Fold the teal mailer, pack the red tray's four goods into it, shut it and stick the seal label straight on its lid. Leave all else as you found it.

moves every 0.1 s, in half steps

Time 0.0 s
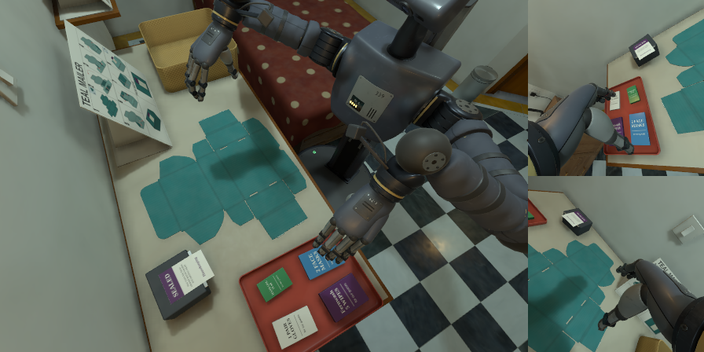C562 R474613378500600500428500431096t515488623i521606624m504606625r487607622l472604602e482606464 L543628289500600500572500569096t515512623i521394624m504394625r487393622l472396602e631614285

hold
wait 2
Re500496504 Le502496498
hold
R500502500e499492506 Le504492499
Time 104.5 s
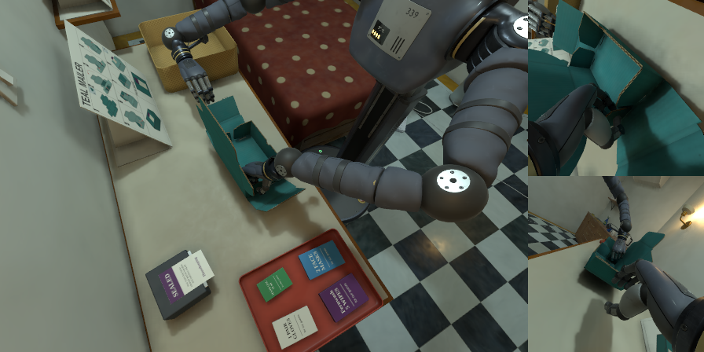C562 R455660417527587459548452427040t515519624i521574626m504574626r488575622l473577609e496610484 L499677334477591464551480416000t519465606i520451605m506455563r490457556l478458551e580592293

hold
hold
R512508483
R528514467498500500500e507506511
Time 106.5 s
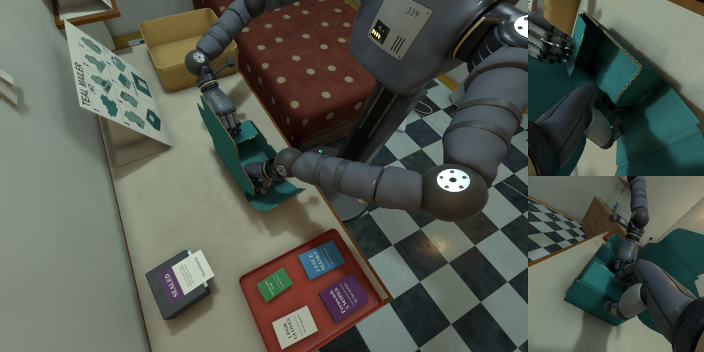C562 R480661382516596476552471420039t515520624i521575625m504572625r488574622l473577609e495611479 L499677334477591464551480416000t519465606i520451605m506455563r490457556l478458551e580592293

R501508488547500530500m500505501e469452474
R501514490547500530500t500496500i500503500m500508501r500504500l500504500
R501520490543500528500m500507501
R501524492535500523500t500499500i500501500r500501500l500501500
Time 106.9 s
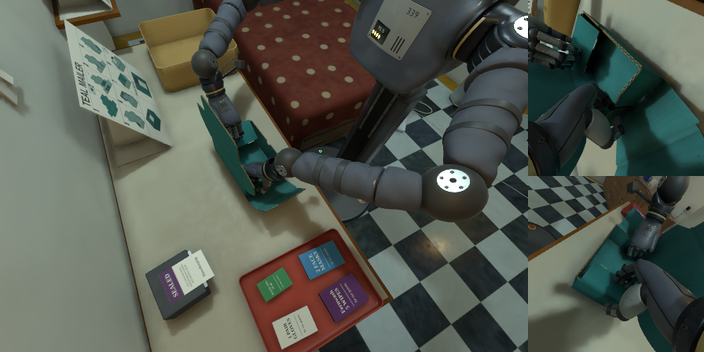C562 R480664382495600507554509417048t515516624i521577625m504580625r488578622l473580610e489603472 L499677334477591464551480416000t519465606i520451605m506455563r490457556l478458551e580592293

R500526496524500515500
R500524498513500508500t500503500i500497500m500497500r500497500l500497500
R498524498506500503500m500495499
R498524500t500505500i500496500m500491499r500495500l500496500
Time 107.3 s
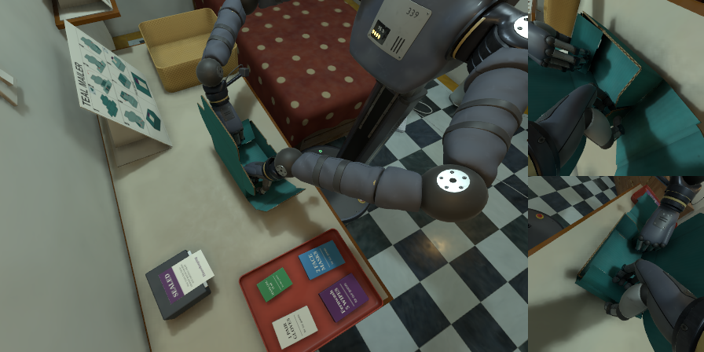C562 R480669382490598516554519418042t515519624i521575625m504577625r488576622l472578609e488603467 L499677334477591464551480416000t519465606i520451605m506455563r490457556l478458551e580592293

R496524503492500497500i500501500m500499500r500495500l500496500
R491522505483500490500t500504500m500502500r500495500l500493500
R489520509480500485500t500503500r500495500l500496500
R489516509480500485500t500507500r500499500l500496500
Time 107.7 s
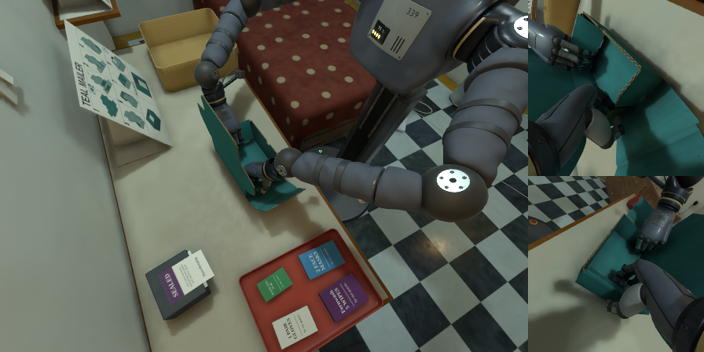C562 R479673383497600505555505416039t515523624i521576625m504578625r488570622l472571610e490606470 L499677334477591464551480416000t519465606i520451605m506455563r490457556l478458551e580592293

R493510507485500492500t500502499i500499500m500499500r500501500l500502500
R496506503494500497500t500505499i500496500m500497500r500500499l500502500 Li504517486
R496502501t500504499i500495500m500496500l500501500
R496502501r500499500
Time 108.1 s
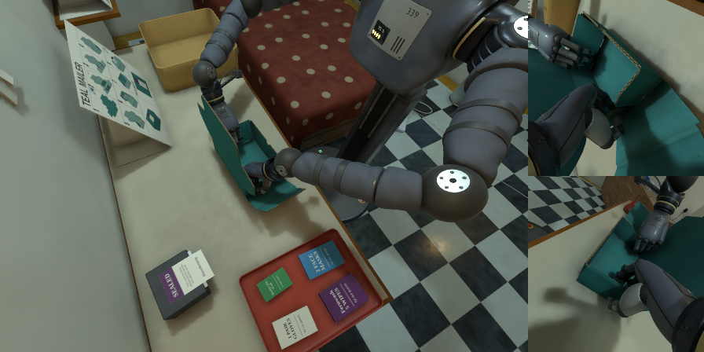C562 R478673383500600500555500416031t516529623i521574625m504575625r488572621l472573610e492608472 L499677334477591464551480416000t519465606i520451605m506455563r490457556l478458551e580592293

R496500503i500496500m500498500l500499500
R493500505t500502500m500498500l500498500
hold
Ri500495499m500497499
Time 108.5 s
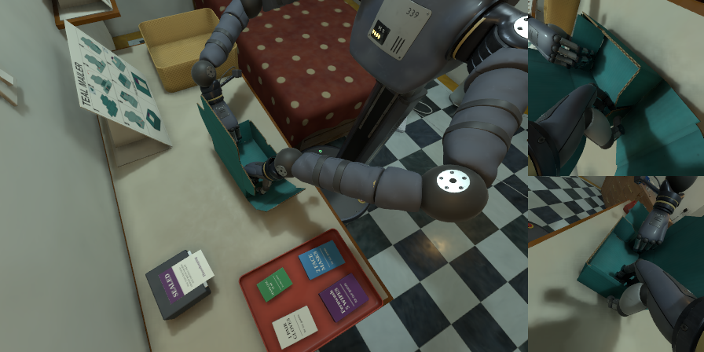C562 R478673384500600500555500416028t516531623i521574626m504574625r488572622l472571610e492608473 L499677334477591464551480416000t519465606i520451605m506455563r490457556l478458551e580592293

Rt500502499l500499500
R498502502i500495499
R498504502t500501500m500497500
R498508502
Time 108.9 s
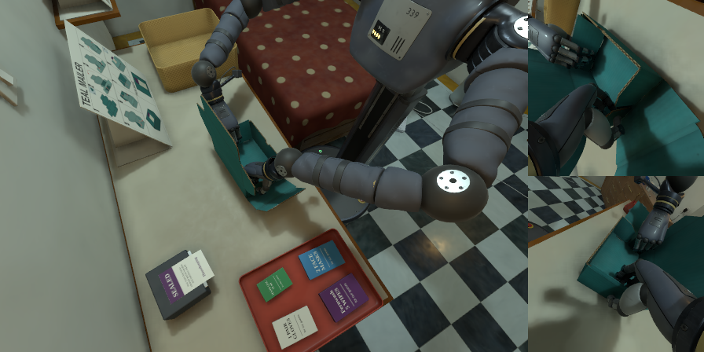C562 R478673384500600500555500416026t516532623i521573625m504573625r488572622l472570610e492608473 L499677334477591464551480416000t519465606i520451605m506455563r490457556l478458551e580592293

R498510502 Lt500479488i504517485
R498510502i500496500r500499500
Rt500502500i500496500r500499500
Rt500504499i500494499m500497499l500499500
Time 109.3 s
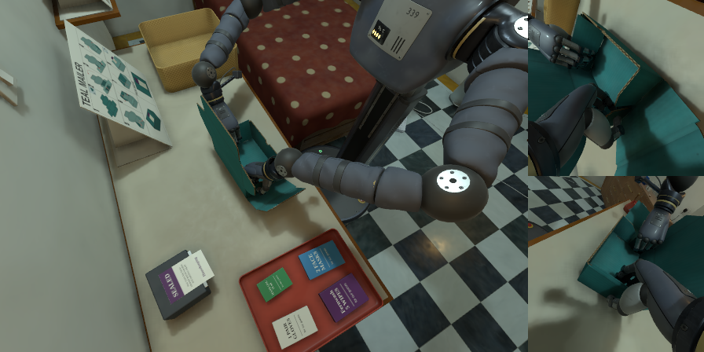C562 R478674384500600500555500416025t516532623i521572625m504572625r488571622l472570610e492609472 L499677334477590464551480416000t519465606i520451605m506455563r490457556l478458551e580592293

Rt500506499i500494499r500498500l500498500
Rt500506498i499493499m500496500
Rt500507498
R498506502t501508498i500492499r500498499
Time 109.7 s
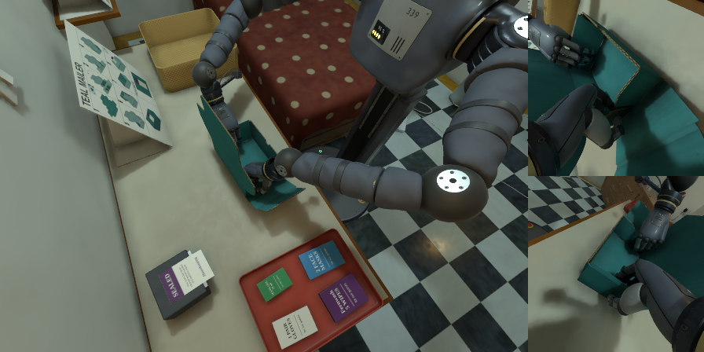C562 R478674384500600500555500416021t515534623i521570625m504570625r488570622l472568610e492609472 L499677334477590464551480416000t519465606i520451605m506455563r490457556l478458551e580592293

Rt501509497i500492498m500496499r500498499l500499500
Rt501511497i500491498m500495499
Rt501512496i500490498l501498500
Rt501513496m500495499
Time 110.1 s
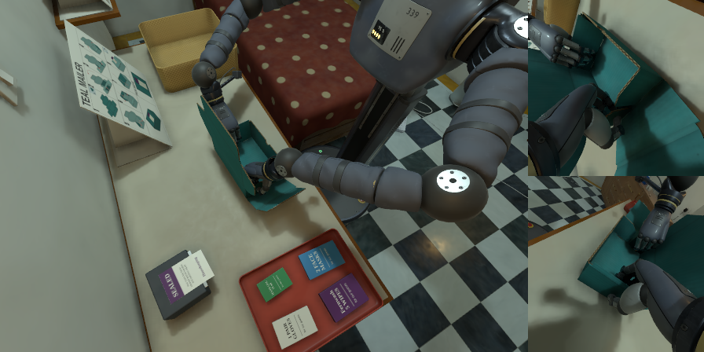C562 R478674384500600500555500416019t516536623i521569625m504569625r488569621l472567610e492609473 L499677334477591464551480416000t519465606i520451605m506455563r490457556l478458551e580592293

Rt501514495i499489497m500495498
Rt501515495i499489497m500494498r500499500
Rt502515494i499488497
R498504500t502516494i500488497r500498500
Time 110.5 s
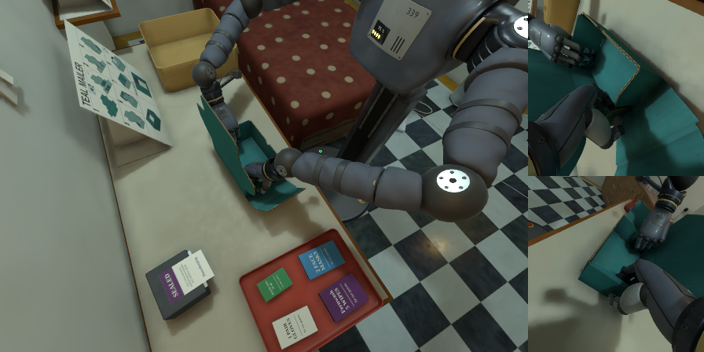C562 R478674384500600500555500416017t515537622i521568625m504568625r488568621l473566610e492609473 L499677334477591464551480416000t519465606i520451605m506455563r490457556l478458551e580592293

hold
Rt502517493i500487496m501493498r500498500
Rt502518493i499486496r500497500 Lt500480489i504517486
Rt502519492 Lt500490495i502509494
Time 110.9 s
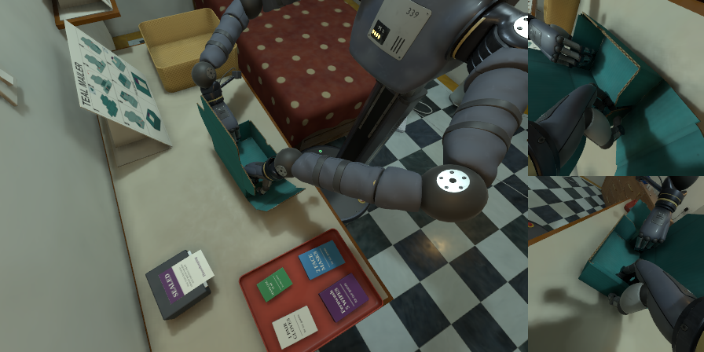C562 R477675384500600500555500416015t516537622i521567625m504568625r488567621l473566610e492609473 L499677334477591464551480416000t519465606i520451605m506455563r490457556l478458551e580592293

Rt503520492i499486496m500493498r500497499l500499500 Lt500501500i500501500
Rt503521491i500485495r500496499 Lt500502500i500499501
Lt500503500i500497501
Rt503523490i500484495m500492497 Lt500504500i499495500
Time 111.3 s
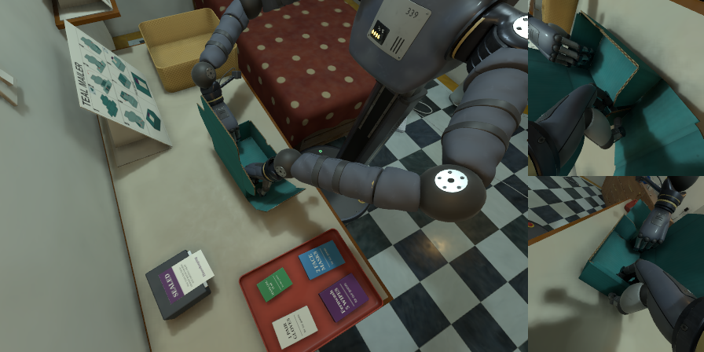C562 R477675384500600500555500416013t516539622i521566625m504567625r487566621l473565610e492609473 L499678334478591464551479417001t519469607i520449606m506455563r490457556l478458551e579592293

Lt499507500i498487501m500501503r500501502l500501502
Rt503524489i499483495m500491497r500496499l500499500 Lt498511500i498483501m500501507r500503504l501502503
Lt498508501m500502505r500502506l501502505
Rt503525488i499481494m501490497r501496499 Lt499501500i499493501m500500506r500501504l500500504
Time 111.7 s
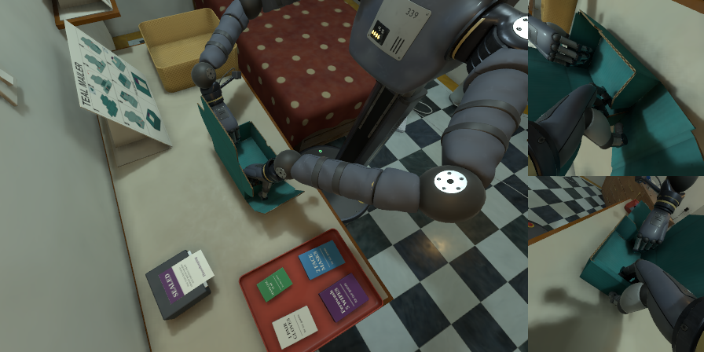C562 R477675384500600500555500416011t516540621i521566625m503566625r487565621l473564610e492609472 L499679334479591464551479417019t517479607i518432607m506457569r490460561l479460555e580592293

Rt503526487i499480493m501490496r501495499l500499500 Li499496501m500500505r500500502l500500503
L502486502r500500502
Rt503527486i499479492m500489495l500499500 L503462504r500500502l500500502
L504436513504494500500t499503500i499497500m500500501r500500502
